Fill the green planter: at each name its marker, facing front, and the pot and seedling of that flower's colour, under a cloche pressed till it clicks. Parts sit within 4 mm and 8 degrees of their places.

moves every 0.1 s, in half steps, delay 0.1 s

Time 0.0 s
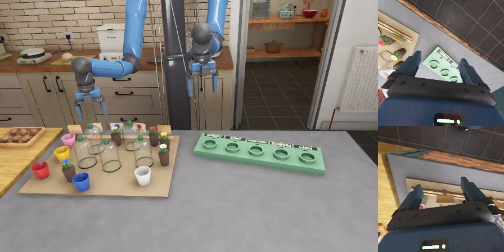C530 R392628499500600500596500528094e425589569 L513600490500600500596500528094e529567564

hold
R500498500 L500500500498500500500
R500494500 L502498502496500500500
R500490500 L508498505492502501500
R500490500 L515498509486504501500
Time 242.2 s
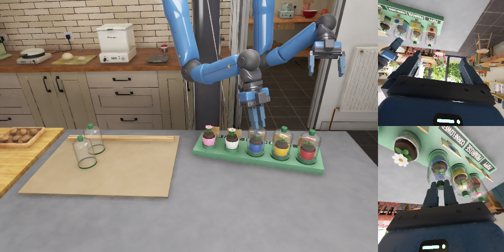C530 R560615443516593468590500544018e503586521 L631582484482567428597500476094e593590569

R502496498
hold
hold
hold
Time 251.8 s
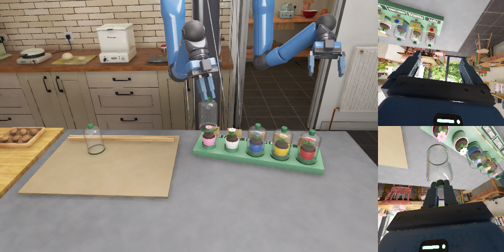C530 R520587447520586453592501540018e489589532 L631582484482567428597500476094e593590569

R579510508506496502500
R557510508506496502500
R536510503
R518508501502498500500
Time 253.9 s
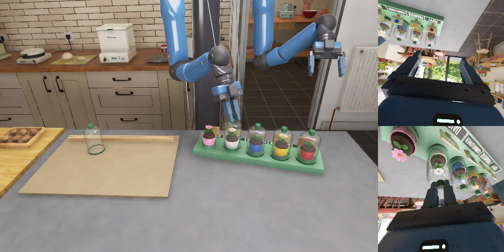C530 R540611450521588458590500544018e489590537 L631583484482567428597500476094e593590569

R500514502
R500512500
R500508500
hold
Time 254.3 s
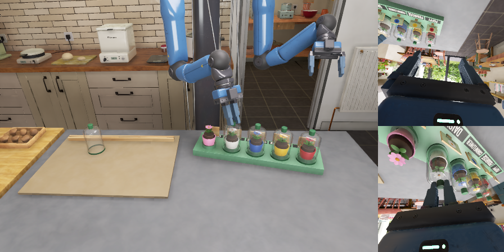C530 R540614450521588458590500544018e488590538 L631582484482567428597500476094e593590569

hold
hold
R498514502504500502500
R498524502506500504500
R496536504508500505500
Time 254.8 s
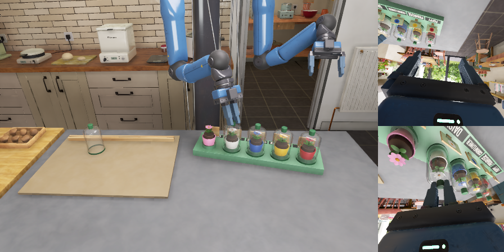C530 R540614450521588458590499544018e488590538 L631582484482567428597500476094e593590569

R494546506510500505500
R494552506512500505500
R493556507515500507500
R493558507
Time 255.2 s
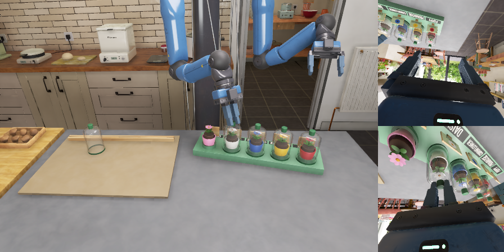C530 R540614450520589458590500544018e488590537 L630582485482567428597500476094e592590569

R494556506
R496544506508500503500
R498530504506500502500
R498516502502500500500
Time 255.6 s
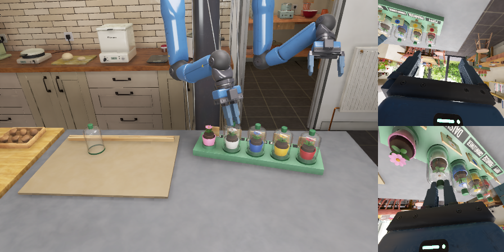C530 R539614450520589459590500543018e489590537 L631583485482567428597500476094e592590570

R500506502500500498500
R500504502
R500502502
hold
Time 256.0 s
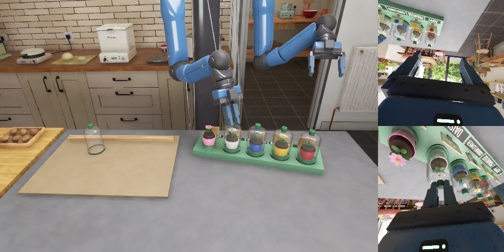C530 R539614450520589459590500543018e488590538 L631583484482567428597500476094e593590569

hold
R500498502
R500496502500500498500
R500494502
hold
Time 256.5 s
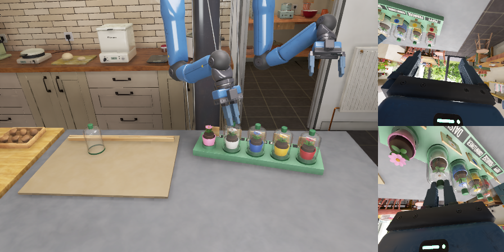C530 R539614450520589459590500543018e488590538 L631583484482567428597500476094e593590569

hold
R500494502500500498515
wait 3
R500500502
hold
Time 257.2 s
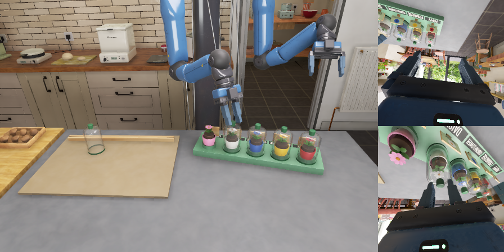C530 R540613450521589458590499543033e488590538 L631582484482567428597500476094e593590569

hold
hold
R500494500
R498486502
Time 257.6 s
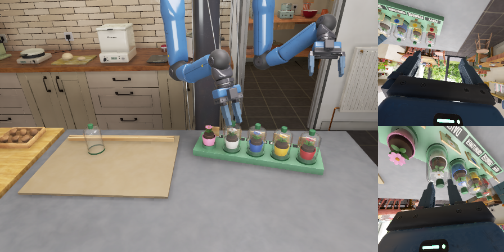C530 R540614450521589458590499543033e488590538 L631583484482567428597500476094e593590569

R494470502
R488460501
R472454500500504500500
R454456502500506500500
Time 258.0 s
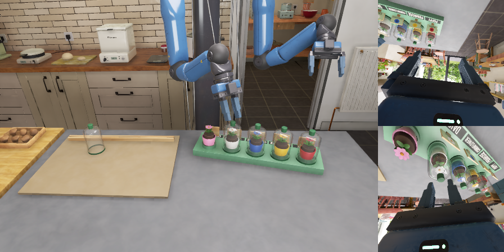C530 R538608450521589458590499543033e489590536 L631582484482567428597500476094e593590569

R434466505500506500500
R418480507500508502500
R406494507500510502500
R398504508500512500503
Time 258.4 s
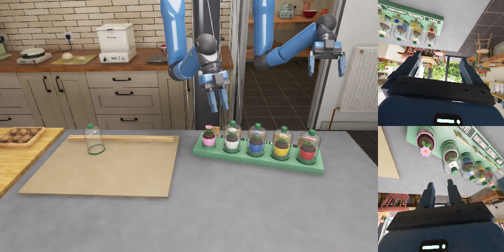C530 R525600451518589457592499539033e487590538 L631583484482567428597500476094e593590569

R396508508500512500500
R398510506500512502500
R398510506500512502500
R396510506500512502500
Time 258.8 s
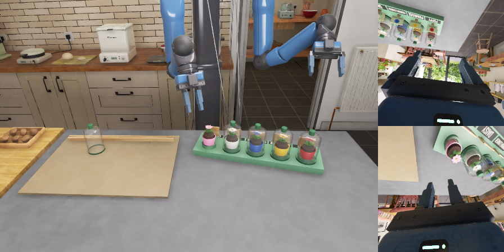C530 R502602452515589456595499531036e484590546 L631582484482567428597500476094e593590569

R396510508500512502500
R396510508500512502500
R396510506500512500500
R398510506500512500500
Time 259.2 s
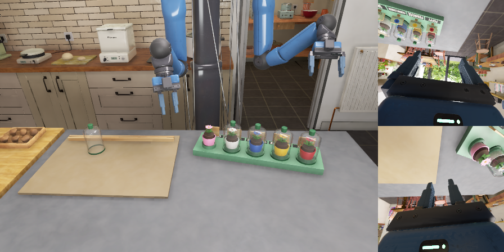C530 R479604454511589455597500522036e486590549 L631583484482567428597500476094e593590569

R396510506500512502500
R396510506502512502500
R396510506502512502500
R396510506500512502500
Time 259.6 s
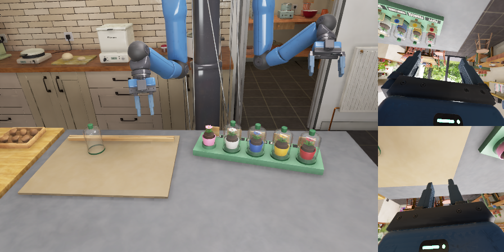C530 R457606456507589455599499514036e486590545 L631583484482567428597500476094e593590569

R396510506500512502500
R396508506500512502500
R396508506500512502500
R398510506502512500500
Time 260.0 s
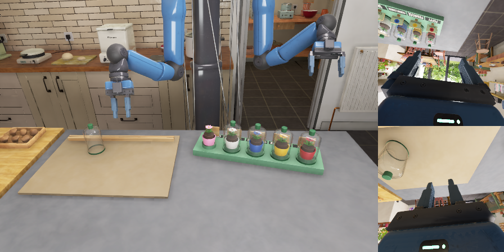C530 R434608457503589454600500505036e480590538 L631583484482567428597500476094e593590569

R400510506502512500500
R406508507500510502500
R422508506500508502500
R442506505500508502500
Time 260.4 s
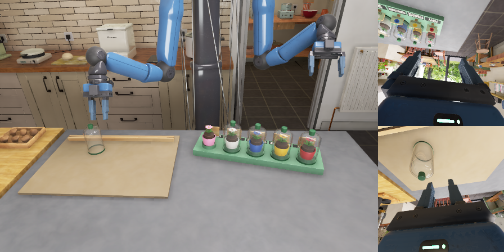C530 R412610459499589454600499497036e470588532 L631583484482567428597500476094e593590569

R462504503
R478502502
R492500501500502500500
hold
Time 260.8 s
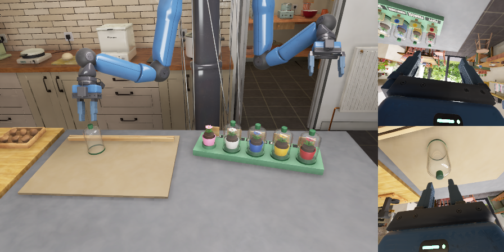C530 R403611460497589455600500494036e465587530 L631582484482567428597500476094e593590569

hold
hold
R500500500
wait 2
R502508500
R502516500
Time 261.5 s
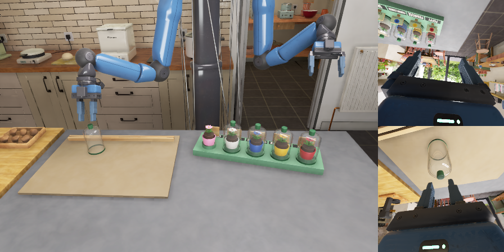C530 R402611460497589455600500493036e465587529 L631583484482567428597500476094e593590569

R502524500
R500528500
R500524500
R500518500500500500472
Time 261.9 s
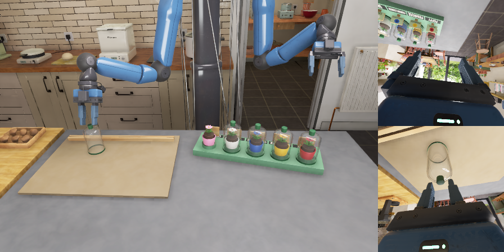C530 R403616460497589455600500493036e467587530 L631583484482567428597500476094e593590569

R500512502
R500506502
R500504500
hold
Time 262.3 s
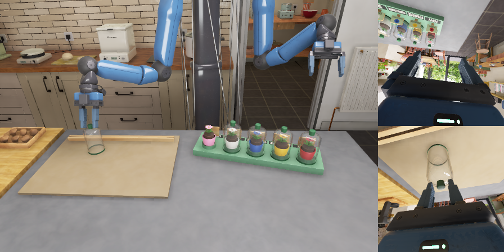C530 R403619460497589454600500493036e467588531 L631583484482567428597500476094e593590569

hold
hold
hold
hold
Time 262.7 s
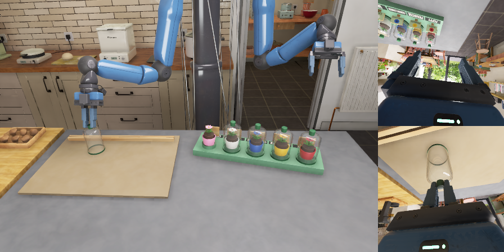C530 R403618460497589454600500493018e467588531 L631583484482567428597500476094e593590569

hold
R500500500
R504494500
R514480499
R528468500500498500500
R550462500500496500500
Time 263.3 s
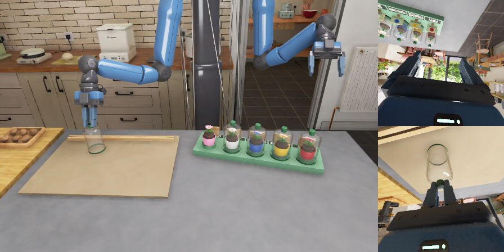C530 R404617460497589455600500493018e468588531 L630582484482567428597500476094e593590569

R568460499500496500500
R582462497500494500500
R592468497500492500500
R598474496500492500500
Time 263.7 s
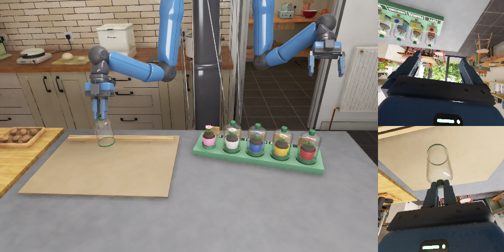C530 R418608459498589455600500496018e474589534 L631582484482567428597500476094e593590569

R600476496500494498500
R600474496500494498500
R598474496500492500500
R600474496500492500500
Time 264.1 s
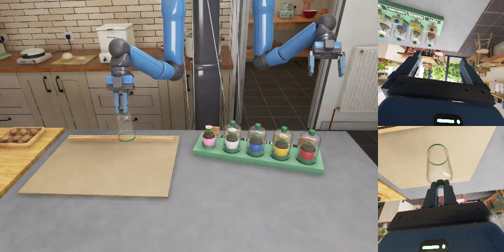C530 R440603458500589455600500501018e482590540 L631583484482567428597500476094e593590569

R600476496498494498500
R600476496498492498500
R598474496500492498500
R598474496500494498500
